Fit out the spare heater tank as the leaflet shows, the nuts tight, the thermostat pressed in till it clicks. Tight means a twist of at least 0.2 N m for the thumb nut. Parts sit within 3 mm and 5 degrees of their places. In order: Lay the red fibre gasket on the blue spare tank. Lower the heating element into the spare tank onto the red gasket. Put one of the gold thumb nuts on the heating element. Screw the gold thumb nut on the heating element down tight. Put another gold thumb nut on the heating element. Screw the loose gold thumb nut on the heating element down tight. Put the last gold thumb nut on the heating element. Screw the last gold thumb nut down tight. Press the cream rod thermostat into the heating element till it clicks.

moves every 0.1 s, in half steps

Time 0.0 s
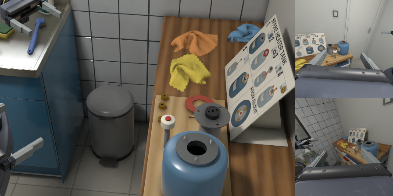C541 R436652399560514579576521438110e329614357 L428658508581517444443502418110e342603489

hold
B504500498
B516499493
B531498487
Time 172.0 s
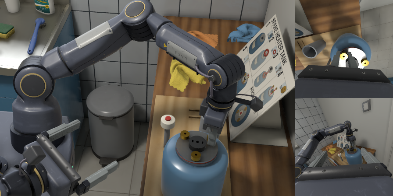C541 R476652386570514570567521429110e364614359 L547703437500600500462500408025e496646497

L497500501500502500506
L497500501500498500500
L496500503500458500500
L498498504500414500500
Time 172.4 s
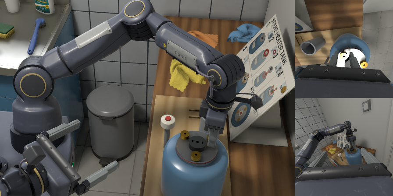C541 R476652386570514570567521429110e364614359 L546703438500600500481500402035e496646497

L498498504500390500500
L498498504500386500500
L497498505500384500500
L496498504500386500500e494486499
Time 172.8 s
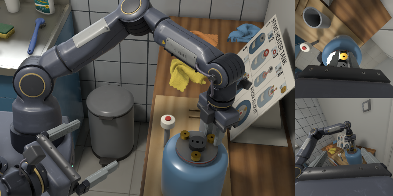C541 R476652386570514570567521429110e364614359 L546703438499600500559500419031e494641496

L496498504500386500500
L496498504500392500495
L495498502500430500500
L497498501500476500495
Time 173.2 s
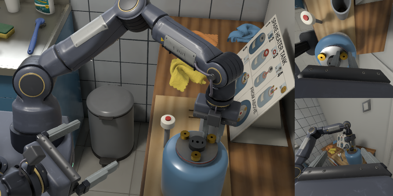C541 R476652386570514570567521429110e364614359 L546703439500600500595500470025e492638495

L498498499500536500500
L501498498500586500500
L501498498500612500500
L501498498500616500495
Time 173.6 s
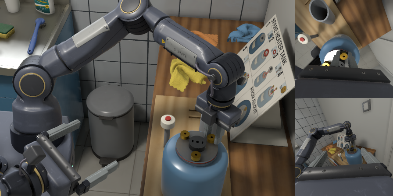C541 R476652386570514570567521429110e364614359 L546703438500600500561500421024e493640496

L499498497500614500500
L499498497500614500500e511524505
L497498496500612500500
L497498496500608500510
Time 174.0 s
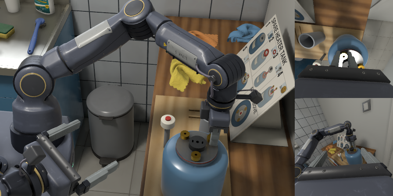C541 R476652386570514570567521429110e364614359 L547703438500600501482500402024e495645497

L497498496500574500506
L498498499498524499500
L499498502498462499500
L498498504500414500500
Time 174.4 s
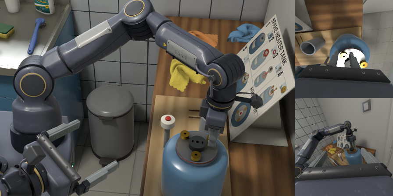C541 R476652386570514570567521429110e364614359 L547703438500600500481500402031e496645497

L497498505500392500500e495488497
L497500505500388500500
L497500505500384500500
L496498503500386500500
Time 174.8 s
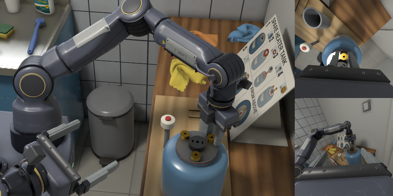C541 R476652386570514570567521429110e364614359 L546703439500600500560500420030e494642496

L495498502500386500500
L494498504500394500495
L495498502500428500500
L497498501500474500500
